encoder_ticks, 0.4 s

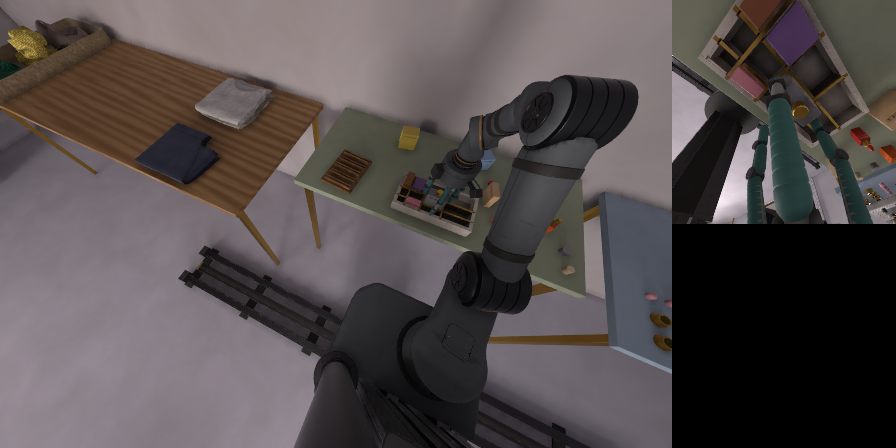R joints 10 -25 30 113 -12 43 -84, 547 63 85, 0 -1 -100, 100 -1 1, 83. Torso joints 759. Base. Camera -3 196 753, 42 20 -89, 43 -90 0
2157,1762,2394,3331,1909,2534,1094,83,759,0,0,2048

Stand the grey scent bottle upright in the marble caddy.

2160,1758,2434,3346,1926,2467,1115,78,759,0,0,2048
